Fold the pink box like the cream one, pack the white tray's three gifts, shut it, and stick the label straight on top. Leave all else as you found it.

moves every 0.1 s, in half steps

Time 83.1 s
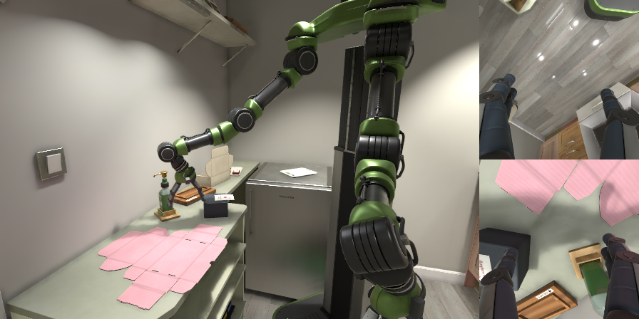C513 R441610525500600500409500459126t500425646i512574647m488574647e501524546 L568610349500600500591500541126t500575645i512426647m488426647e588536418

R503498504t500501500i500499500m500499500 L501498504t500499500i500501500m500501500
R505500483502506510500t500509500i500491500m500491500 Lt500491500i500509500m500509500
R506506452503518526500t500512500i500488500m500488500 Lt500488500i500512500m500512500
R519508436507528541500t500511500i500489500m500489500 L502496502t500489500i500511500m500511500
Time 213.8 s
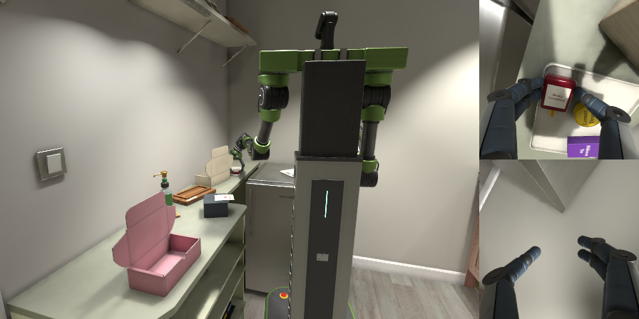C513 R671582671511550586444432546057t500463645i512536646m488537646e647593562 L489626710500600500400500494045t500530645i512470646m488467647e525575627

L541388470509498531500
L565374440517500550500
L562376400530502554500
L538382369542504541500
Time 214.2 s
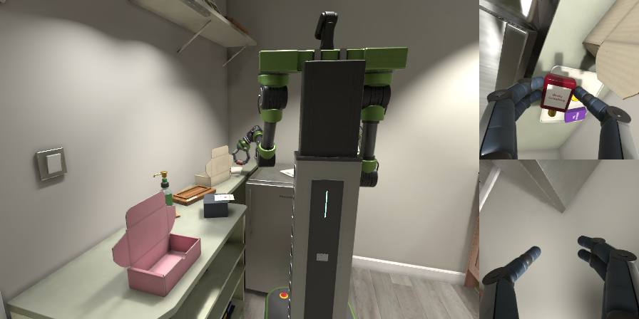C513 R671582672511550586444432546057t500463645i512536646m488537646e647593562 L497606700475596513403476492045t500530645i512470646m488467647e533583616

L497398346553506511500
L470412339560508483500
L462426352560506473500
L475438379555502476500
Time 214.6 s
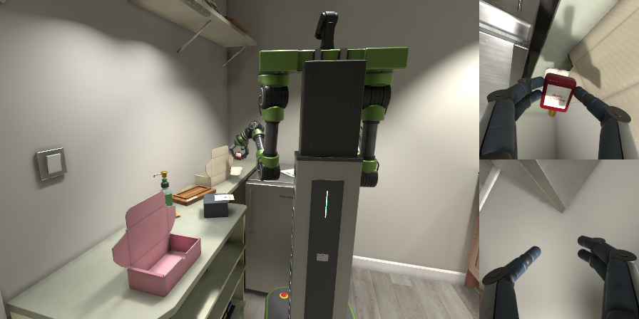C513 R670582671511549586444432546057t500463645i512536646m488537646e647593562 L493591675482587545402485489045t500530645i512470646m488467647e535592585

L491458424536498486500
L500476464
hold
L500498498
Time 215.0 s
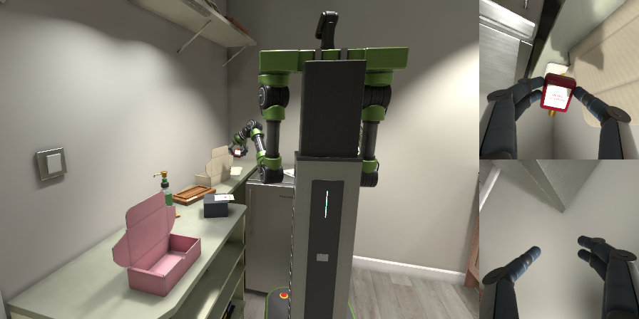C513 R671582671511550586444432546057t500463645i512536646m488537646e647593562 L493587669485582555401491487045t500530645i512470646m488467647e537593574

hold
hold
hold
hold
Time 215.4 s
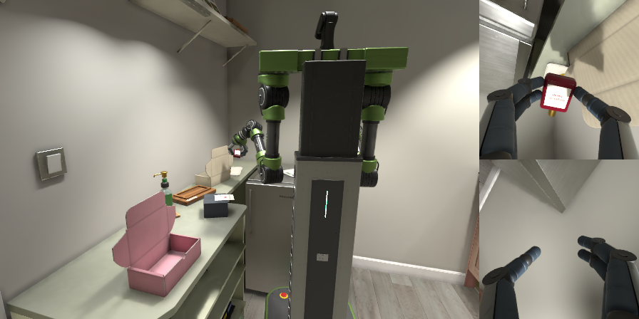C513 R671582671511549586444432546057t500463645i512536646m488537646e647593562 L492587669485583555401491486045t500530645i512470646m488467647e537593574

R501500496 L499498496
hold
R501498496
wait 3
B500500501
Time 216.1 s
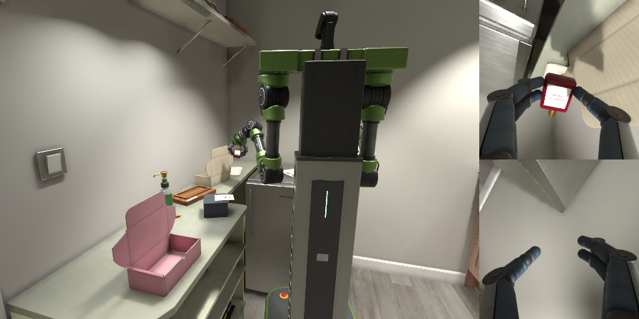C513 R671582671511549586444432546057t500463645i512536646m488537646e647593562 L492587669485583554401491486045t500530645i512470646m488467647e537593574

B497498507
B491495519
B485491533
B479488546
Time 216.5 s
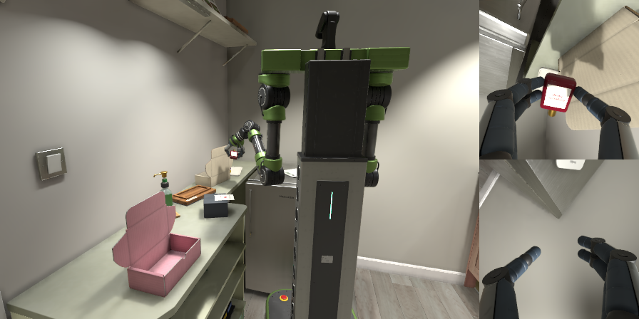C513 R664582672505550587440432542057t500463645i512536646m488537646e648593561 L486587657482583553402491480045t500530645i512470646m488467647e538593567

B475485557
B471482566
B469480572
B467479575
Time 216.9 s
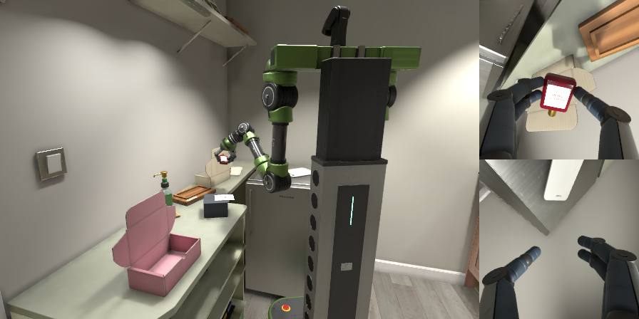C513 R644582671487549586433432529057t500463645i512536646m488537646e651593559 L473587620471583549409491461045t500530645i512470646m488467647e541593545

B467479575
B468480573
B471481568
B474484561
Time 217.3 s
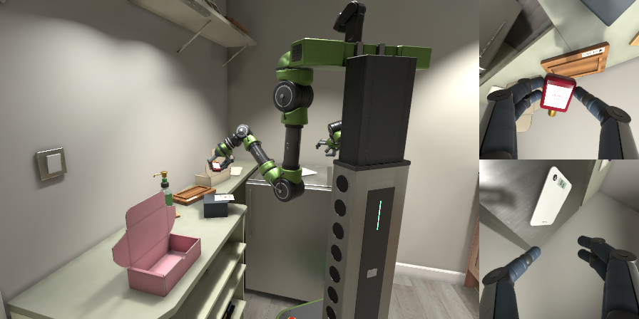C513 R625582665469549581429432515057t500463645i512536646m488537646e655593558 L468587580462583542419492442045t500530645i512470646m488467647e551593520

B478487551
B482490539
B488493526
B495497513
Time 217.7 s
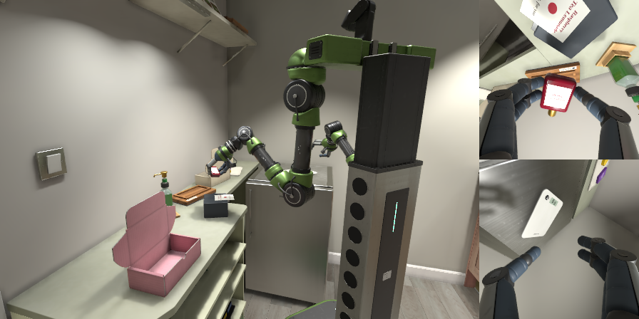C513 R616582661461549578428431507057t500463645i512536646m488537646e657593558 L469587560457582537425491434045t500530645i512470646m488467647e558593507

hold
hold
hold
hold
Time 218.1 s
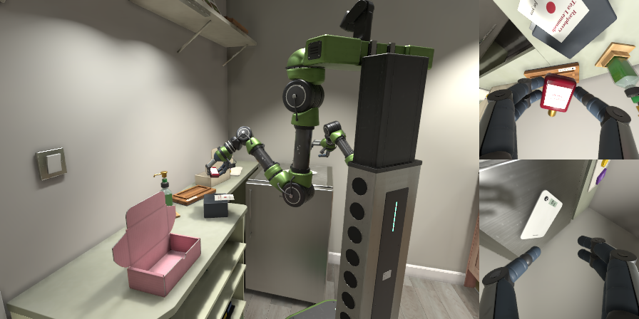C513 R615582662461550578427432507057t500463645i512536646m488537646e657593558 L468587561458583537426491434045t500530645i512470646m488467647e559593507

hold
hold
hold
hold
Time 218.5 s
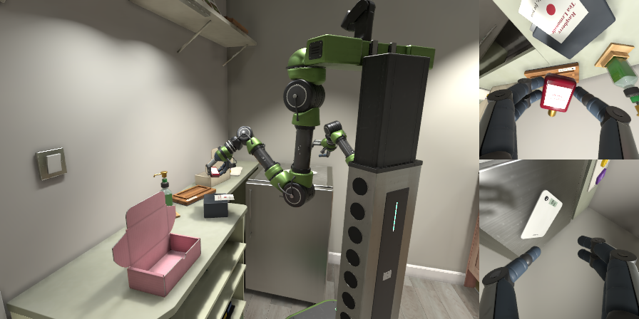C513 R616582662461549578427432507057t500463645i512536646m488537646e657593558 L468587560457583537426491434045t500530645i512470646m488467647e559593507

L496504466496496499500
L494508430489490496500
L488514384483482495500
L485516358481478493500
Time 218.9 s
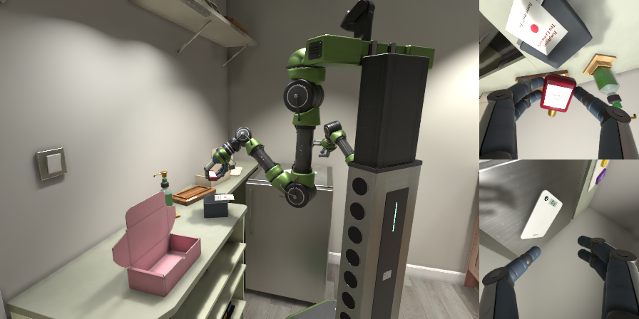C513 R615582662461549578427432507057t500463645i512536646m488537646e657593558 L466589548457586529430489430045t500530645i512470646m488467647e561593505

L480520341479474494500
L479520337477474494500
L479522335478472492500
L479522335480472491500
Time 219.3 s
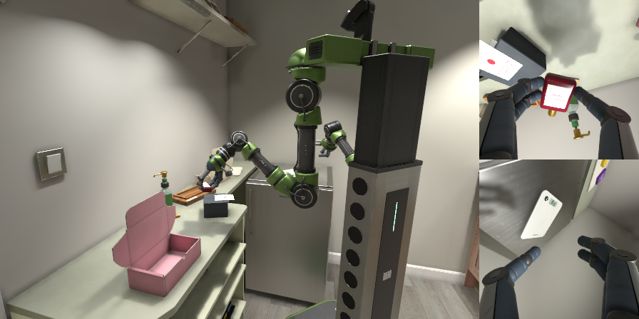C513 R615582662461549578427432507057t500463645i512536646m488537646e657593558 L463593520458590512440483422045t500530645i512470646m488467647e565593504

L477522334482472489500
L477520334484474489500
L474520332487474486500
L474520332489474486500
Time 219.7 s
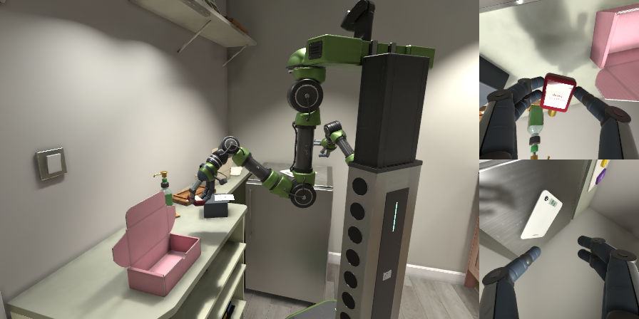C513 R615582662461549578427432507057t500463645i512536646m488537646e657593558 L458597492464593498451480415045t500530645i512470646m488467647e561593506

L473518332493474485500
L471518333495476483500
L470518331497478480500
L468518331496478478500
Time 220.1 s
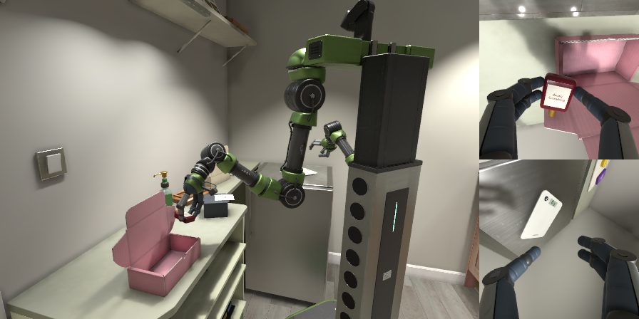C513 R615582662461549578427432507057t500463645i512536646m488537646e657593558 L453601464475597492461483410045t500530645i512470646m488467647e548593504

L468518331496480478500
L467518337497482480500
L470516355497486482500
L475512383496488487500
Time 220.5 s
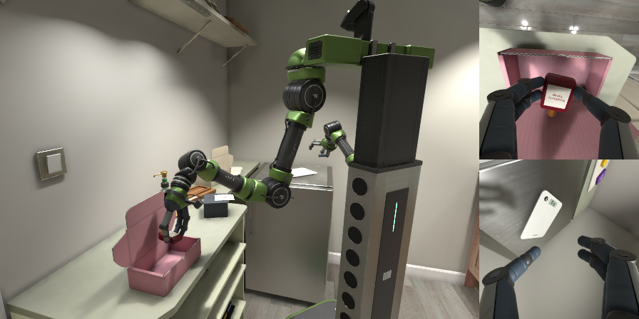C513 R615582662461549578427432507057t500463645i512536646m488537646e657593558 L448604440487599489468485406045t500530645i512470646m488467647e532589494

L485506424
hold
hold
hold
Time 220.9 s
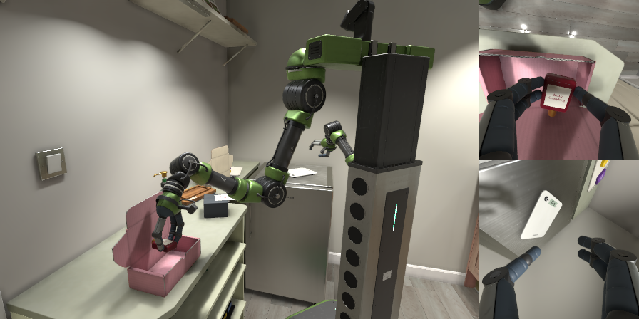C513 R615582662461549578427432507057t500463645i512536646m488537646e657593558 L446605430491599487470485406045t500530645i512470646m488467647e527586490

Li500506499m500509498
hold
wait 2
L500496502
R504500501
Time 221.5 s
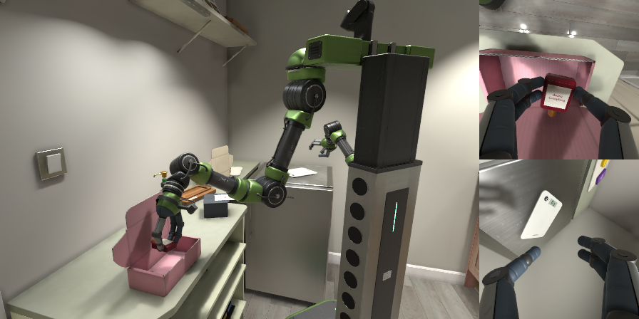C513 R615582662461549578427432507057t500463645i512536646m488537646e657593558 L446605430491599487470485406045t500530645i512470646m488467646e527586490

hold
hold
hold
L492536501
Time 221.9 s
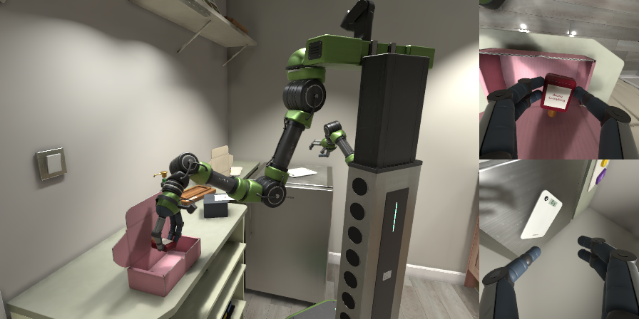C513 R615582662461549578427432507057t500463645i512536646m488537646e657593558 L446605430490599487470485406045t500530645i512470646m488467646e527586490

L484574503
L486606498
L494610491
L500588488
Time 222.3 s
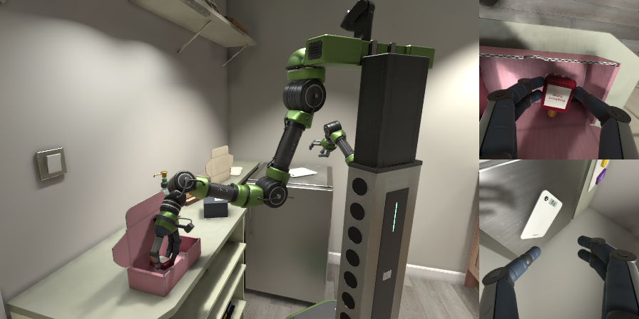C513 R615582662461549578427432507057t500463645i512536646m488537646e657593558 L443622430491599487470485406045t500530645i512470646m488467646e529587491

L505558491t500494499i500504500m500506499
L506528497t500498500i500501500m500502500
L506510501t500501500i500499500m500499500
L505500503t500502500i500498500m500498500
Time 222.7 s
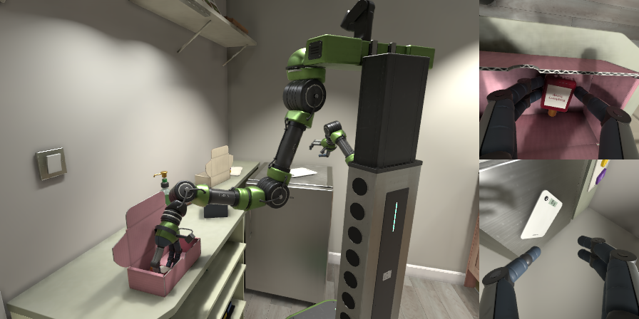C513 R615582662461549578427432507057t500463645i512536646m488537646e657593558 L443628429491599487470485406047t500532645i512469647m488466647e530588491

L503498504t500503500i500497500m500497500
L503498504t500504500i500496500m500496500
Lt500505500i500495500m500498500
Lt500502500i500498500m500501500
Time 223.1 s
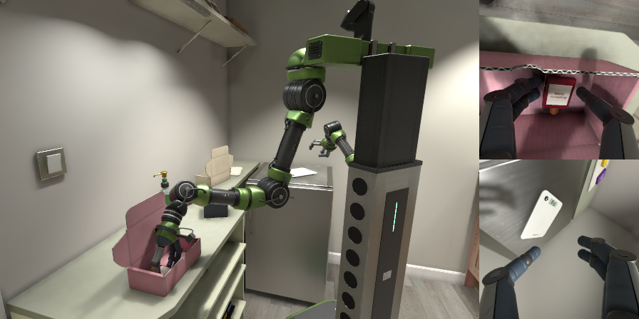C513 R615582662461549578427432507057t500463645i512536646m488537646e657593558 L444628430490599487470485406055t500536645i512465647m488463647e531588492

hold
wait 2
L501466504
L500430510
L499390527497500505500
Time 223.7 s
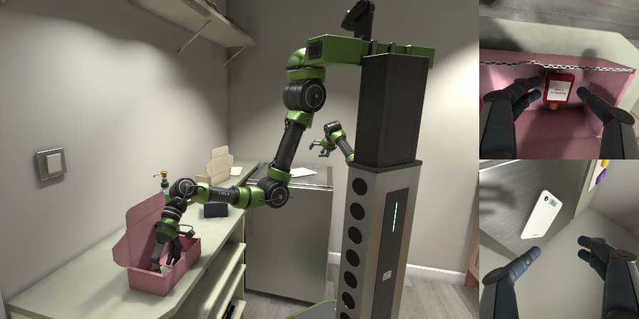C513 R615582662461549578427432507057t500463645i512536646m488537646e657593558 L443623430490599487470485406055t500536645i512465647m488464647e530587492

L500368545495502509500t500505500i500496500m500496500
L505366572491504518500t500508500i500492500m500492500
L509372596486506527500
L514382613483508531500
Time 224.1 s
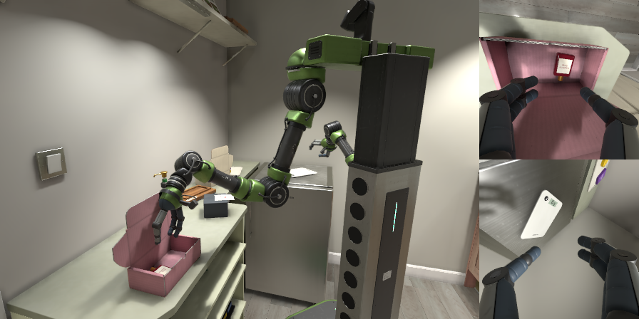C513 R615582662461549578427432507057t500463645i512536646m488537646e657593558 L443601441481597482470477407067t500542645i512459647m488459647e532589495

L517386621481510532500
L516388623481512532500
L511390622483514531500
L507394623485516531500
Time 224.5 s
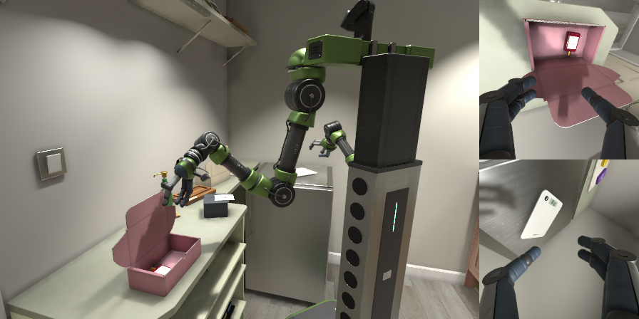C513 R615582662461550578427432507057t500463645i512536646m488537646e657593558 L445582462462589474470461413070t500544645i512457647m488457647e539591503

L502396626487520531500
L494400627489526530500
L486404628491530530500
L478410630495536529500
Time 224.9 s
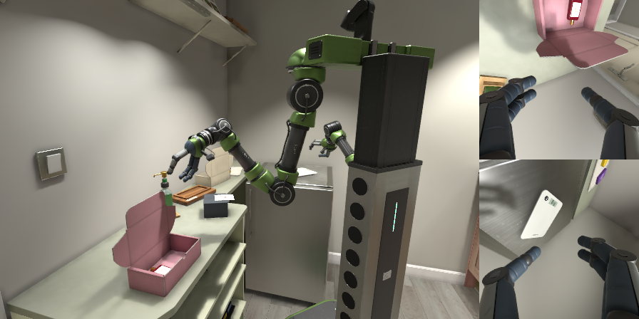C513 R615582662461549578427432507057t500463645i512536646m488537646e657593558 L444564483443578474467449420070t500544645i512457647m488457647e541592507

L470412629499540529500
L460416629501544528500
L453418628505548528500
L447422627506550525500
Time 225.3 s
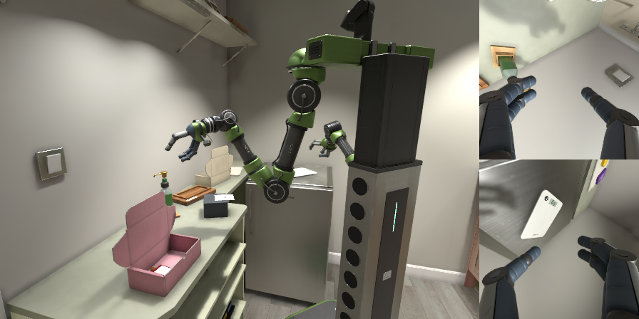C513 R615582662461549578427432507057t500463645i512536646m488537646e657593558 L437550506427567490457443430070t500544645i512457647m488457647e537590512

L447424623508550525500
L452434608508546521500
L461444588507538519500
L475464555504524511500
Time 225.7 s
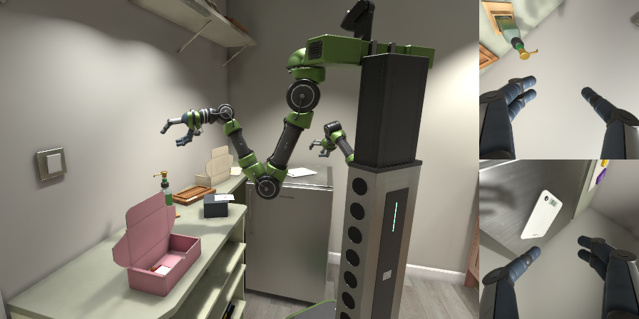C513 R615582662461549578427432507057t500463645i512536646m488537646e657593558 L428538526419558513447439440070t500544645i512457647m488457647e529588515

L488480526
hold
hold
hold
hold
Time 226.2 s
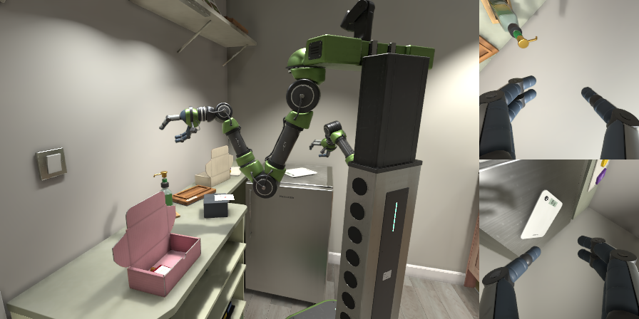C513 R615582662461549578427432507057t500463645i512536646m488537646e657593558 L426536530419555517446439442070t500544645i512457647m488457647e527587516

hold
B501501497
B504502490
B509504479
B515506467
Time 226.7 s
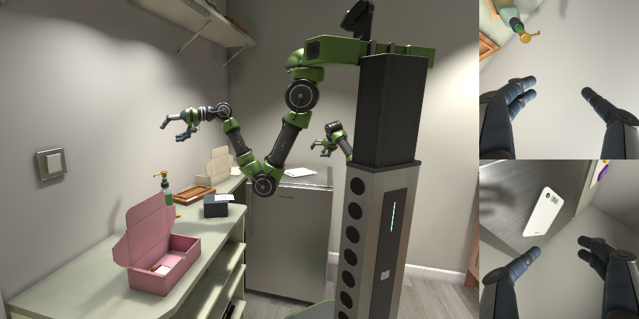C513 R619582662463549579428431509057t500463645i512536646m488537646e656593558 L426536536419555520444439444070t500544645i512457647m488457647e526587520

B520508455
B524509446
B527510438
B530512432
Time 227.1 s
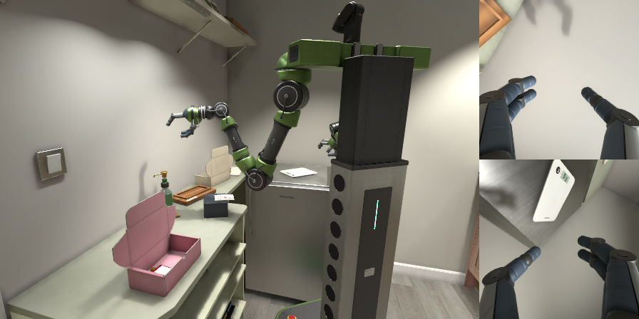C513 R631582667474549583429432519057t500463645i512536646m488537646e655593558 L423536567422555530437439452070t500544645i512457647m488457647e520587541

B532512426
L504498497 B533513423
B534513421
B535513421
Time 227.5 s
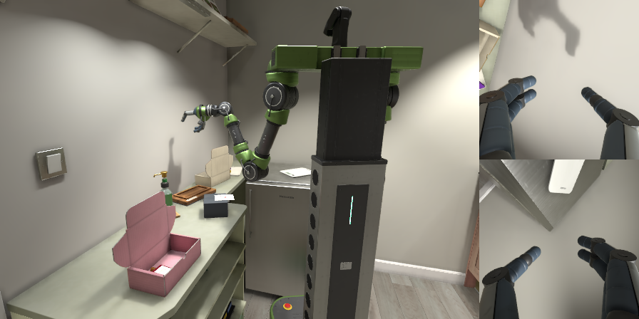C513 R657582671495549587436432536057t500463645i512536646m488537646e653593559 L431536626432555549427439469070t500544645i512457647m488457647e518587573

B534512422
B532512426
B530511431
B527510438
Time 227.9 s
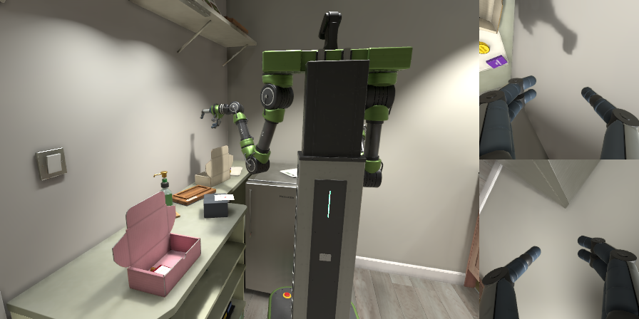C513 R680582669515550586446432549057t500463645i512536646m488537646e652593561 L450536675445556562422439486070t500544645i512457647m488457647e523587604

B523509446
B519508456
B514506466
B509504477
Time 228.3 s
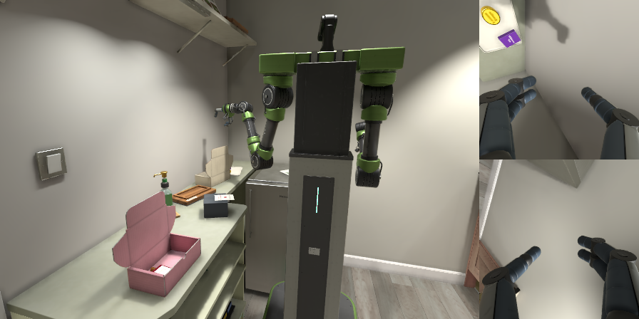C513 R694582665526550583453432556057t500463645i512536646m488537646e651593561 L467536703454556569421439497070t500544645i512457647m488457647e529587622

B505502489
hold
hold
hold
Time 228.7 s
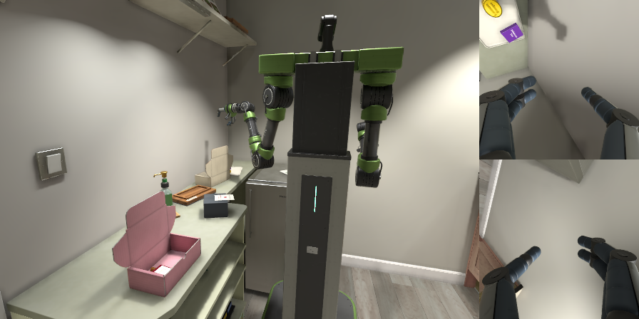C513 R696582664528549582454432557057t500463645i512536646m488537646e651593561 L469536706455555570421439498070t500544645i512457647m488457647e530587624

hold
hold
L501512504514498487500
L500526510530496472500
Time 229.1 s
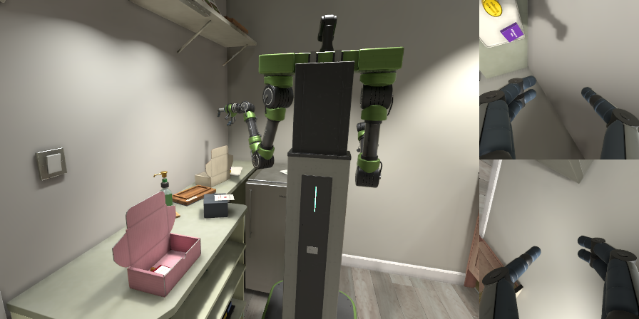C513 R696582664528550582454432557057t500463645i512536646m488537646e651593562 L469536707456555571420440497070t500544645i512457647m488457647e530587624

L497542517549490453500
L496552523561486441500
L495558527567482433500
L495560529569480431500
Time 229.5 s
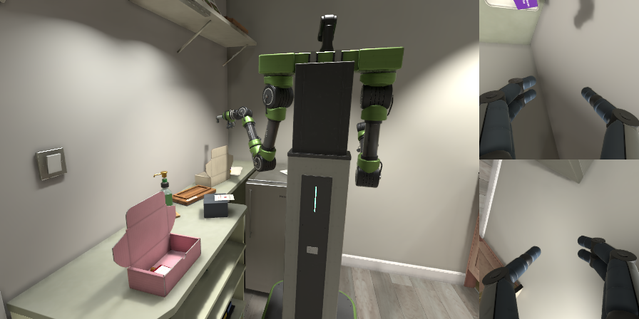C513 R696582664528549582454432557057t500463645i512536646m488537646e651593562 L469544711466542584407472477070t500544645i512457647m488457647e533590618

L495558529569476429500
L495556527567472429500
L494554525565470430500
L496554525565466430500
